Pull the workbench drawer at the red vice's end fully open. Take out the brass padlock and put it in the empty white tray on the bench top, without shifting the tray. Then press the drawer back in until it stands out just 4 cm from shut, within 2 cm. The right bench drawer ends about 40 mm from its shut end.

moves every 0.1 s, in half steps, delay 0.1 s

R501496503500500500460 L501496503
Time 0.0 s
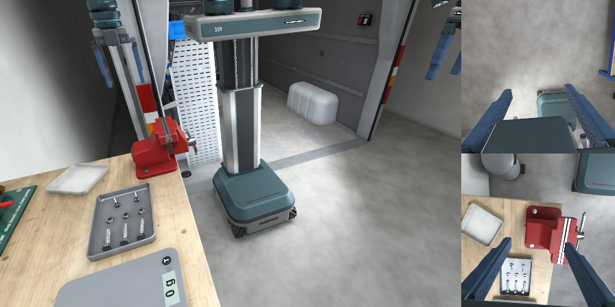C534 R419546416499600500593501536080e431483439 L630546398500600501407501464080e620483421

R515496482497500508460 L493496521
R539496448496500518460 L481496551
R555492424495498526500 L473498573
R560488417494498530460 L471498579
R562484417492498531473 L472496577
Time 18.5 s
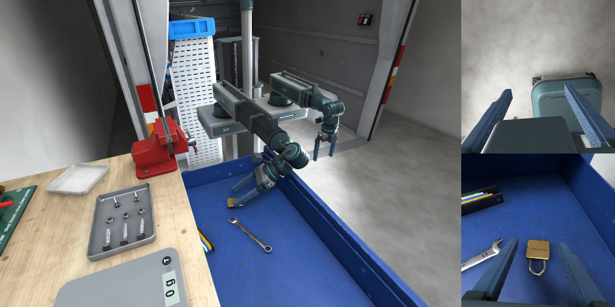C534 R493639390423563496494500600060e533599416 L600662475500600501407501464080e590599498

R486530504501502479500
R495524503501500484500
R497518501500500487500
R497510501501500492500
hold
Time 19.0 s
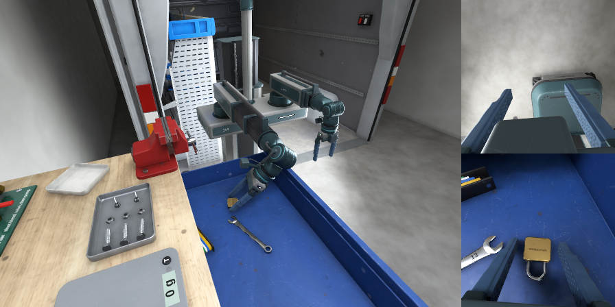C534 R490646390433574497495500600060e525599417 L600662475500600501407501464080e590599498

hold
R499498502500500500460
R499498502500500500460
R499498502500500500460
hold
R499498502497500501460
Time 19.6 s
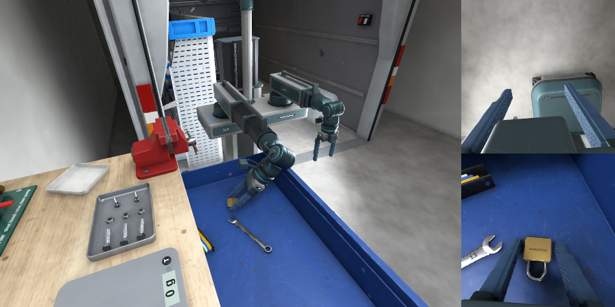C534 R490646390434575497495500600043e524599416 L600662475500600501407501464080e590599498

R499496502497500501460
hold
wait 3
R499496502 L499496502
R499486502e501490498 L499486502e500490500
R499472502e501476498 L499472502e500476500
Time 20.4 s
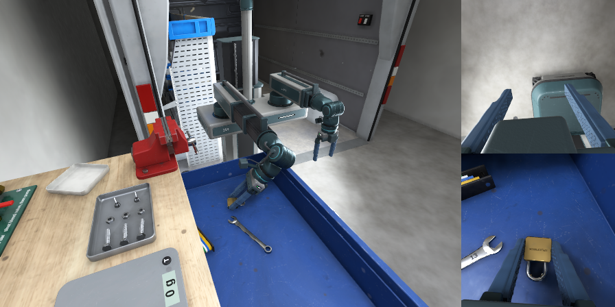C534 R490646390434575496495501600039e524599417 L600662475500600501407501464080e590599498

R501458503e501462498 L500458500e500462500
R501448503e504456499 L500448500e500456500
R499438502e507454498 L499438502e500454500
R499438502e505454497 L499438502e499454502
R500440500e505454497 L499438502e500454500
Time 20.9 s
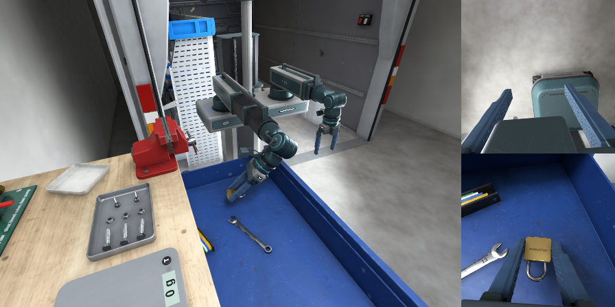C534 R490635390432574496495501600039e524589417 L600651475500600501407501464080e590589498

R500444500501500496500e501454498 L499440502e500454500
R499444502e501454498 L499438502e499454502
R499446502e500454500 L499440502e500454500
R499444502e501454503 L499438502e500454500
R499444502e502454501 L499438502e500454500
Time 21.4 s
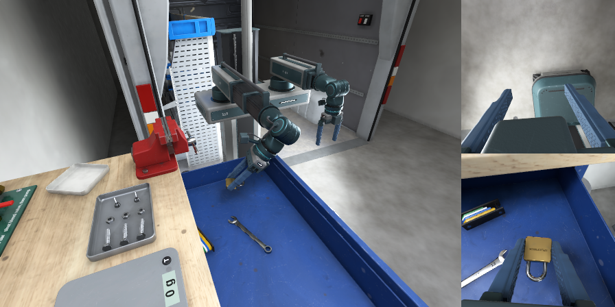C534 R490622390432573497495500600039e525577416 L600639475500600501407501464080e590577498

R501444503e501454503 L499438502e500454500
R501442503e502454501 L499438502e500454500
R499444502e502454501 L499438502e500454500
R499450502e496454501 L499444502e500454500
R499462502e493460502 L499456502e500460500
